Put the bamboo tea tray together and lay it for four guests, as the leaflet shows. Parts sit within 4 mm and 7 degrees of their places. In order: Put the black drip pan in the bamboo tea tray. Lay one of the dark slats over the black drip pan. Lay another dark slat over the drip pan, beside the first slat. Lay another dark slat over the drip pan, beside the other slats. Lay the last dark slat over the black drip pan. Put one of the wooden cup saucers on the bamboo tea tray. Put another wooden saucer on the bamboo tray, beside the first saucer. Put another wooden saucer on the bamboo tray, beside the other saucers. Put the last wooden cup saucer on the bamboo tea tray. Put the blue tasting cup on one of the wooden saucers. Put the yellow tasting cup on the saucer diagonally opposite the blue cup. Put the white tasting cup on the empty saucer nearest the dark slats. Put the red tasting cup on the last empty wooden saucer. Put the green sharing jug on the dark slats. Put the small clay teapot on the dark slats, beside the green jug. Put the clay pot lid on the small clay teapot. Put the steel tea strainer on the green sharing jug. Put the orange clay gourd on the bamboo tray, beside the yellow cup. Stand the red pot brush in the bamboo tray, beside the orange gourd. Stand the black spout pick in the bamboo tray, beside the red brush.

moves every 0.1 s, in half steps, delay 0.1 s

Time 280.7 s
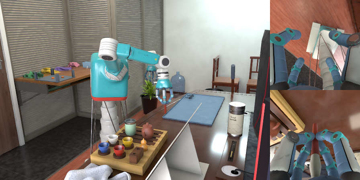C515 R536598544503599483597493476007t500490622i511500621m500510621r490500622e464524546 L533613753500600501594500467068t500541623i541500623m500459623r459500623e493567811

R448486404504548501500
R450488404502548498500
R450488402502548498500
R451490400502550498500
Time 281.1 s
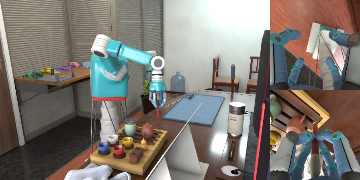C515 R525595522498599486582494443007t500490622i511500621m500510621r490500622e459522549 L533613753500600501594500467068t500541623i541500623m500459623r459500623e493567811

R453494401502550498500
R453498399502550498500i491499495r508499496
R455500399502550498500i491499495r508499496
R455500399501550496500i491499495r508499496
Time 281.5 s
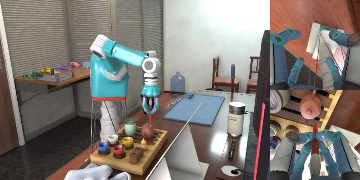C515 R514595500495599491554495416007t500490622i511500621m500510621r490500622e461524547 L533613753500600501594500467068t500541623i541500623m500459623r459500623e493567811

R457500400501550496500i491499495r508499496
R459500400501550496500i491499495r508499496
R462504405500548498500i491499495r508498496
R469514422500538498500i491498495r508498496
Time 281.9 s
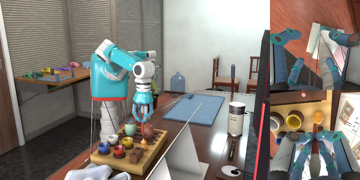C515 R506595481495600494523496403007t500490622i511500621m500510621r490500622e468530543 L533613753500600501594500467068t500541623i541500623m500459623r459500623e493567811

R477524442498526498500i491498495r508498496
R486524467498514500500i491498495r508498496
R495520487498506500500i491498495r508498496
R496512497i491498495r508498496
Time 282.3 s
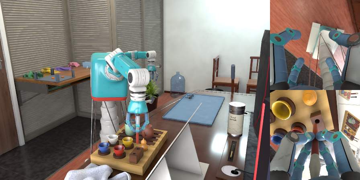C515 R501601469495600496502496400007t500490622i511500621m500510621r490500622e479540538 L533613753500600501594500467068t500541623i541500623m500459623r459500623e493567811

Ri491498495r508498496
Ri491498495r508498496
Ri491498495r508498496
Ri491498495r508498496
R500502498i491498495r508498496
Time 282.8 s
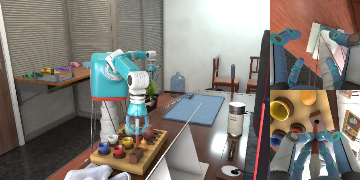C515 R501602469495600495501495400007t500490622i511500621m500510621r490500622e479540538 L533613753500600501594500467068t500541623i541500623m500459623r459500623e493567811

R500506498502500498500i491498495r508498496
R502508498504500499500i491498495r508498496
R505508497504500499500i491498495r508498496
R505508497i491498495r508498496
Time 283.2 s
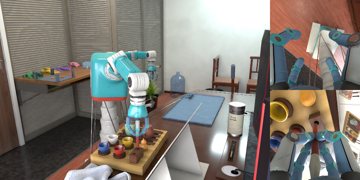C515 R502604468496600498501498400007t500490622i511500621m500510621r490500622e482543538 L533613753500600501594500467068t500541623i541500623m500459623r459500623e493567811

R502508498i491498495r508498496
R498508500i491498495r508498496
R498510502i491498495r508498496
R498510500i491498495r508498496
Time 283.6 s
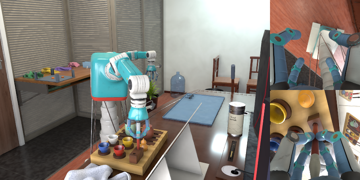C515 R502607468496600498501498400007t500490622i511500621m500510621r490500622e483544538 L533613753500600501594500467068t500541623i541500623m500459623r459500623e493567811

R498508500i491498495r508498496
R500508500i491498495r508498496
R498508500i491498495r508498496
R498510500i491498495r508498496
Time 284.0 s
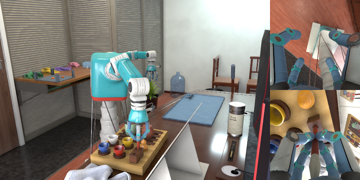C515 R502609468496600498501498400007t500490622i511500621m500510621r490500622e483544538 L533613753500600501594500467068t500541623i541500623m500459623r459500623e493567811

R498510500i491498495r508498496
R498510500i491498495r508498496
R498508500i491498495r508498496
R500508500i491498495r508498496
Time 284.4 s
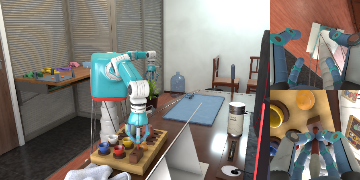C515 R502611468496600498501498400007t500490622i511500621m500510621r490500622e484545537 L533613753500600501594500467068t500541623i541500623m500459623r459500623e493567811

R500508500i491498495r508498496
R500506500i491498495r508498496
Ri491498495r508497496
Ri491498495r508497496
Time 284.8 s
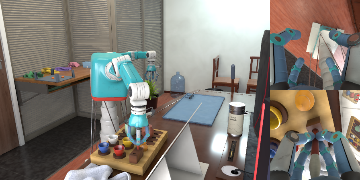C515 R502613468496600498501498400007t500490622i511500621m500510621r490500622e485546537 L533613753500600501594500467068t500541623i541500623m500459623r459500623e493567811

Ri491497495r508497496
Rt500505497i493498496m500492496r506498497
Rt500503498i495498497m500495497r504498498
Rt500502499i497498498m500497498r502498499
Rt500501499i498498499m500498499r501498499
Rt500501500i499498500r501499500
Ri499499500m500499500r501500500
Rt500499500i501500500m500501500r500500499
Rt500498500i502500500m500502500r499500500
Rt500497500i503500500m500503500r497500500
Rt500496500i504500500m500504500r496500500
R498498502t500492501i507500501m500507501r491500501
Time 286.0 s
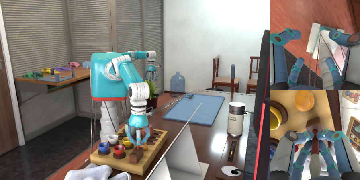C515 R502613468496600498501498400013t500487622i514500622m500513621r487500622e485546537 L533613753500600501594500467068t500541623i541500623m500459623r459500623e493567811

Ri507500501m500507501r492500501
Rt500494500m500506501r493500501
Rt500497500i504500501m500504501
hold
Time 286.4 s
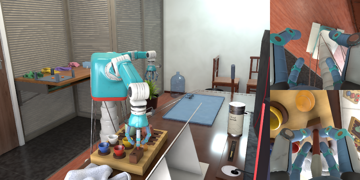C515 R502613468496600498501498400028t500479623i520500623m500520622r479500623e484545537 L533613753500600501594500467068t500541623i541500623m500459623r459500623e493567811

hold
hold
hold
hold
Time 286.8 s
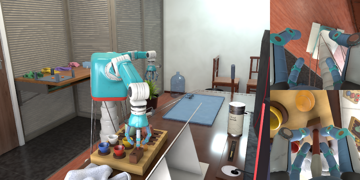C515 R502613468496600498501498400030t500478623i522500623m500522623r478500623e484545537 L533613753500600501594500467068t500541623i541500623m500459623r459500623e493567811

R498482500
R500464498
R500440500
R500422500
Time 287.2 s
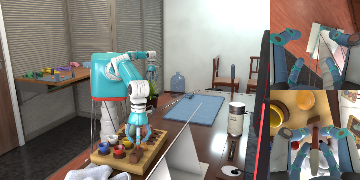C515 R502608468496600498501498400030t500478623i522500623m500522623r478500623e483544538 L533613753500600501594500467068t500541623i541500623m500459623r459500623e493567811

R498414500
R500420500
R500440500
R500464500
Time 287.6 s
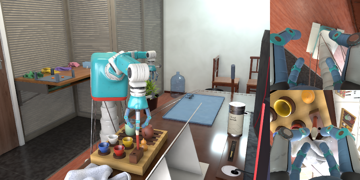C515 R502591468496600498501498400030t500478623i522500623m500522623r478500623e483542538 L533613753500600501594500467068t500541623i541500623m500459623r459500623e493567811

R500484500
hold
hold
B500500501
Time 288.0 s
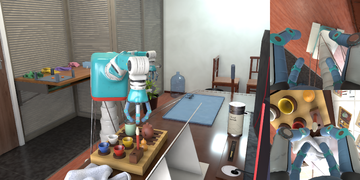C515 R502588468496600498501498400030t500478623i522500623m500522623r478500623e484543538 L533613753500600501594500467068t500541623i541500623m500459623r459500623e493567811

B498500511
B495500528
R500498500 L496496501 B492500545
B491501554
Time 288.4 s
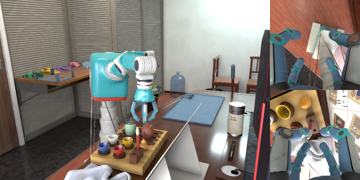C515 R514588471496600498508498400030t500478623i522500623m500522623r478500623e492543540 L525613757500600501596500474068t500541623i541500623m500459623r459500623e482567813

R504498501 B491502555
B493503548
L500498500 B496505532
R498498500
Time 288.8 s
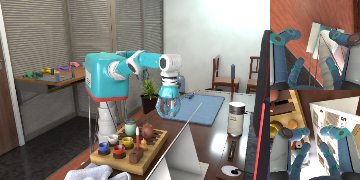C515 R537588480497600497520498402030t500478623i522500623m500522623r478500623e506543545 L513613765500600501599500485068t500541623i541500623m500459623r459500623e463567815

R495498497 L502498498
R493498496
hold
L498498500
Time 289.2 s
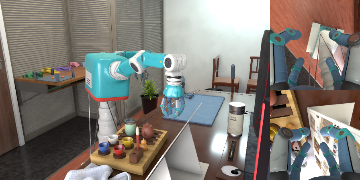C515 R538588480497600497521498402030t500478623i522500623m500522623r478500623e507543545 L512613765500600501599500486068t500541623i541500623m500459623r459500623e462567815

hold
hold
hold
R504502513500494500500t500501500i499500500m500499500r501500500 B500500500
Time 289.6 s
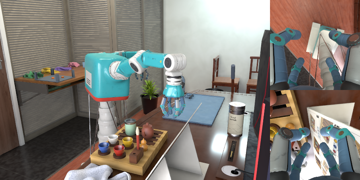C515 R538588480497600497521498402030t500478623i522500623m500522623r478500623e507543545 L512613765500600501599500486068t500541623i541500623m500459623r459500623e462567815

R511504527500486500500
R518504544498476500500
R525510560496468499500
R531512578496460499500
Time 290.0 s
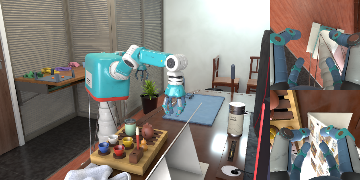C515 R542590487497600496534497406028t500479623i521500623m500521623r479500623e499536546 L512613765500600501599500486068t500541623i541500623m500459623r459500623e462567815

R539514591496452499500
R543518599498448500500
R543518599498448498500
R544518597498450498500
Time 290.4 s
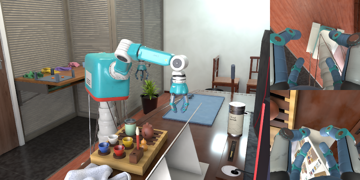C515 R552594509501600491569493428028t500479623i521500623m500521623r479500623e488528547 L512613765500600501599500486068t500541623i541500623m500459623r459500623e462567815

R544518597498452498500
R546518597498454498500
R544516597498454498500
R544516597498454498500
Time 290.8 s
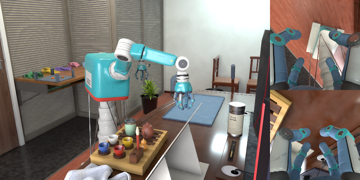C515 R562598531506599490590491457028t500479623i521500623m500521623r479500623e489528548 L512613765500600501599500486068t500541623i541500623m500459623r459500623e462567815

R544516597499454496500
R544516597499454496500
R542514594499456496500
R542514596499456496500
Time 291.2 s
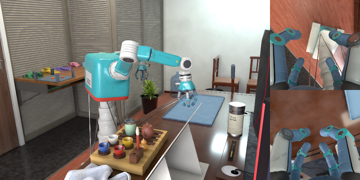C515 R572602552512599491599487490028t500479623i521500623m500521623r479500623e496531547 L512613765500600501599500486068t500541623i541500623m500459623r459500623e462567815

R541514598501458496500
R539514598500458498500
R538514595498458498500
R538514597501458496500
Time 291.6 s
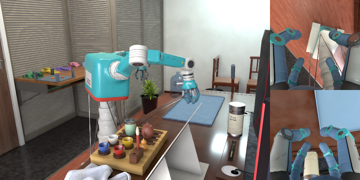C515 R582605573516599495596485522028t500479623i521500623m500521623r479500623e508537548 L512613765500600501599500486068t500541623i541500623m500459623r459500623e462567815

R536512597501458496500
R535512599501458496500
R535512601501458494500
R533514598503460496500
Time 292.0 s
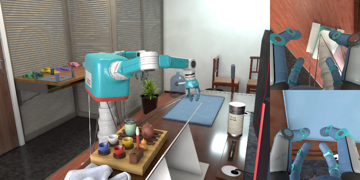C515 R590608596520598501584482551028t500479623i521500623m500521623r479500623e522546552 L512613765500600501599500486068t500541623i541500623m500459623r459500623e462567815

R531512598503460496500e566536538
R529512600503460496500e563528543
R527512601503460496500e560530547
R527514601503460495500
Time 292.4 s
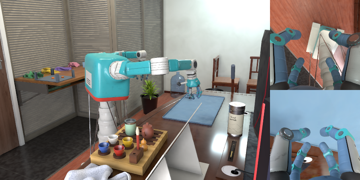C515 R597612618520598509564480574028t500479623i521500623m500521623r479500623e536553561 L512613765500600501599500486068t500541623i541500623m500459623r459500623e462567815

R525514601503460496500
R522512602503460496500
R520512602503460496500
R518512602503458496500
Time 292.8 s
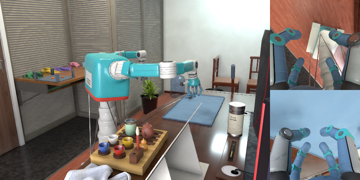C515 R602615641519597516538477590028t500479623i521500623m500521623r479500623e548561575 L512613765500600501599500486068t500541623i541500623m500459623r459500623e462567815

R518512602503458496500
R518512604505458497500
R516512603505458497500
R512512604505458497500
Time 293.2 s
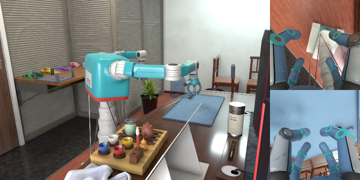C515 R606619664513596524507475596028t500479623i521500623m500521623r479500623e556567592 L512613765500600501599500486068t500541623i541500623m500459623r459500623e462567815

R510512604505458497500e522516594
R509512596505460497500
R507510585502464498500
R504508562502474498500
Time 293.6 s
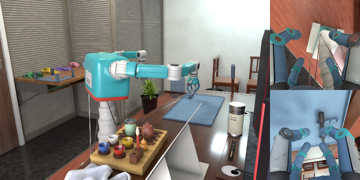C515 R608622685506595530478472594028t500479623i521500623m500521623r479500623e560571613 L512613765500600501599500486068t500541623i541500623m500459623r459500623e462567815

R503502537502484498500
R501500516502492498500
hold
R498498500500500500500
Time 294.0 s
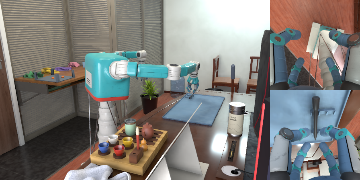C515 R609623691504595531470471591028t500479623i521500623m500521623r479500623e560572619 L512613765500600501599500486068t500541623i541500623m500459623r459500623e462567815

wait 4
R500494498
hold
R498496500
hold
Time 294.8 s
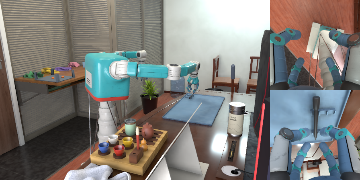C515 R609623691504595531471471591028t500479623i521500623m500521623r479500623e560572619 L512613765500600501599500486068t500541623i541500623m500459623r459500623e462567815

hold
R497510504
R496524507t500503500i496500500m500497500r504500500
R494538509500502498500t500503499i495500498m500496498r504500498
R496542509t500502500i497500500m500497500r503500500
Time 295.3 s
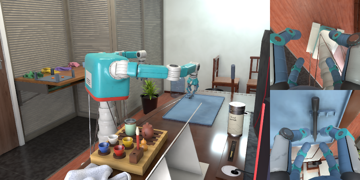C515 R609627692504595531471471591026t500480623i520500623m500520623r480500623e559575620 L512613765500600501599500486068t500541623i541500623m500459623r459500623e462567815

R497534505t500502500i497500499m500497499r503500499
R498522502t500502499i497500499m500497499r503500499
R498508500t500501500i499500500m500499500r501500500
R498500498t500502499i496500499m500497499r503500499
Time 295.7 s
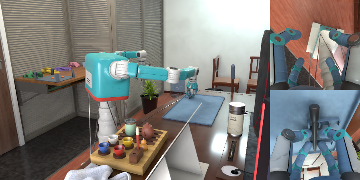C515 R608634693505595531471471591020t500483622i516500622m500516622r484500622e559578621 L512613765500600501599500486068t500541623i541500623m500459623r459500623e462567815

Rt500500501i499500500m500500501r500500501
Rt500502499i497500499m500498499r503500499
Rt500503501i498500501m500498501r502500501
Rr503500501
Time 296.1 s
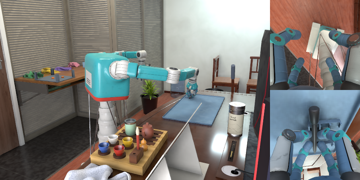C515 R608634693505595531471471591017t500484622i514500622m500515622r485500622e559578621 L512613765500600501599500486068t500541623i541500623m500459623r459500623e462567815

Rt500503501i498500501m500498501
Rt500498500i502500500m500496500r504500500
Rt500497500m500501500r505500500
Rt500504498i495500498m500496498r504500498
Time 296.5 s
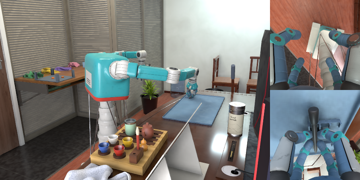C515 R608634693505595531471471591015t500485623i514500623m500513623r487500623e559578621 L512613765500600501599500486068t500541623i541500623m500459623r459500623e462567815

Rr504500497
Ri494500498
Rm500496498r504500498
hold
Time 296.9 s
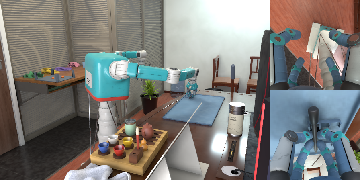C515 R608634693505595531471471591013t500487623i513500623m500513623r489500622e559578621 L512613765500600501599500486068t500541623i541500623m500459623r459500623e462567815

Ri495500498r503500499
hold
R500490500
R500480500
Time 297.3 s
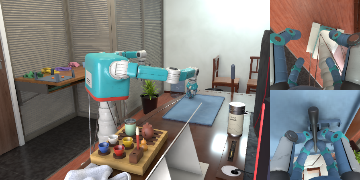C515 R608634693505595531471471591012t500487623i513500623m500513622r489500622e559577621 L512613765500600501599500486068t500541623i541500623m500459623r459500623e462567815

R498460500
R498436500
R498424500e507456497
R498426502
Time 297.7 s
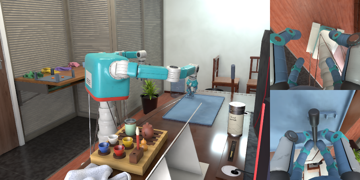C515 R608624693505595531471471591012t500487623i513500623m500512622r489500622e560571620 L512613765500600501599500486068t500541623i541500623m500459623r459500623e462567815

R498438500
R500460500
R500478498
hold
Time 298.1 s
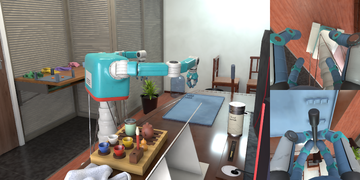C515 R608613693505595531471471591012t500487623i513500623m500512622r489500622e560566620 L512613765500600501599500486068t500541623i541500623m500459623r459500623e462567815

hold
R498496500
hold
Rt500506497i490501495m499493497r506501497
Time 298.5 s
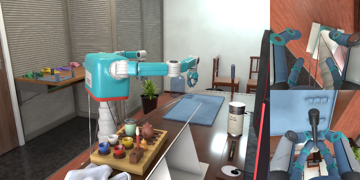C515 R608613693505595531471471591012t500487623i513500623m500512622r489500622e560566620 L512613765500600501599500486068t500541623i541500623m500459623r459500623e462567815

Rt500509496i487501493m499490495r510501495
Rm499490495
Rt500508496m499490495
Rm499490495
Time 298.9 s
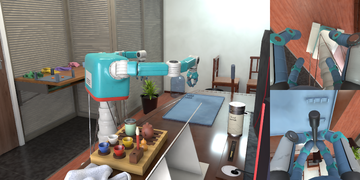C515 R608613693505595531471471591010t500488622i511500622m500512622r489500622e560566620 L512613765500600501599500486068t500541623i541500623m500459623r459500623e462567815

Ri488501493m499490495
Rm499490495
B497500503
Ri488501494m499490495r511501495 B488500510
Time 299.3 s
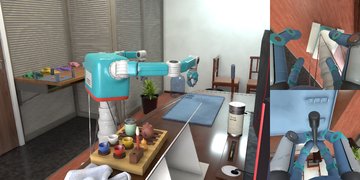C515 R608613693505595531471471591010t500488622i511500622m500511622r489500622e559566620 L512613765500600501599500486068t500541623i541500623m500459623r459500623e461567815

Ri488501494m498490495r511501495 B476500523
R492492498i488501494m498490495r511501495 L492494498 B465499535
R494494501i488501494m498490495r510501495 B455499546
Ri488501494m498490495r510501495 B446500554
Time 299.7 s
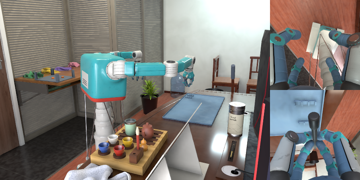C515 R596613698503595532465471589010t500488622i511500622m500511622r489500623e551566622 L496613764500600501600500493068t500541623i541500623m500459623r459500623e437567809

R498496500i488501493m498490494r510501494 L496496499 B441500561
Ri488501493m498490494r510501494 B438501570
R498496502i488501493m498490494r510501494 B438501574
Rt499508495i489501493m498490494r509501495 B440502578
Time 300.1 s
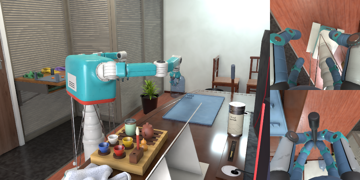C515 R569613704499595532454471584010t500488622i511500622m500511622r489500623e534566624 L461613757500600501600500506068t500541623i541500623m500459623r459500623e396567794

Ri489501494m498490495r509501496 B445503574
Ri489501494m497490495r510501495 B453504569
Ri489501494m497490495r510501495 B462505562
Rt499508496i489501494m497490494r510501494 B473506552
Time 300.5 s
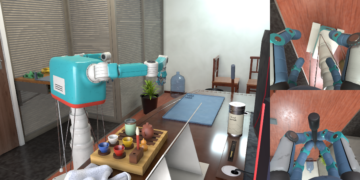C515 R545612711495595531444471578010t500488622i511500622m500511622r489500623e522566627 L431613749500600501598500518068t500541623i541500623m500459623r459500623e365567779

R502500500t499508496i489501494m497490494r510501495 B485507540
R502500500t499508496i489501494m497490494r509501495 B488508523
Rt499508496i489501495m497490495r509501496 L504500501 B481509499
R502494488500500500500t499508496i489501495m497490495r509501496 B468509485
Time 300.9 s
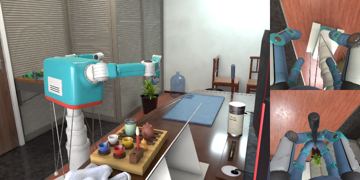C515 R538614714493595530440472575010t500488622i511500622m500511622r489500622e517566624 L422614747500600500597500523068t500541623i541500623m500459623r459500623e358567774

Rt499508496i489501494m497490494r510501495 B456506486
Rt499508496i489501494m497490494r511501494 B448504480
Rt499508496i489501494m497490494r511501494 L500498500 B442503468
R503498495i489501494m497490494r510501495 B438502459
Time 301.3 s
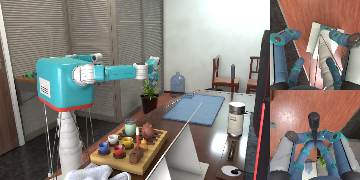C515 R529613685497595531448472581010t500488622i511500622m500511622r489500623e498566598 L418613731500600500599500512068t500541623i541500623m500459623r459500623e356567764

Ri489501494m497490494r509501495 B438500455
Rt499508495i490501494m497490494r509501495 L498498500 B441498452
Rt499508496i490501495m497490495r510501495 B446497450
Rt499508496i490501495m496490495r510501495 B455496450
